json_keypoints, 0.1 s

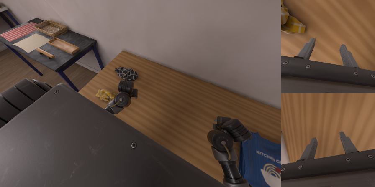R 504 -258 971, 42 -7 -91, -86 -35 -37, 59. L 429 314 930, 26 10 -96, 46 -89 3, 66. Base. Head 31 57. Camera 110 37 1627, 46 28 -84, 52 -85 0
{"right": {"points": [453.7, -250.1, 1080.0, 538.1, -244.1, 986.1, 469.8, -272.0, 956.6]}, "left": {"points": [397.7, 302.7, 1045.7, 448.6, 276.3, 931.9, 409.5, 352.6, 929.0]}, "base": [0.0, 0.0, 0.000], "head": [0.549, 1.002]}

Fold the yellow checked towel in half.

{"right": {"points": [453.5, -250.3, 1080.0, 537.9, -244.3, 986.1, 469.6, -272.2, 956.6]}, "left": {"points": [396.2, 310.5, 1040.7, 448.2, 287.5, 926.6, 398.8, 357.4, 922.2]}, "base": [-0.2, 0.0, 0.000]}
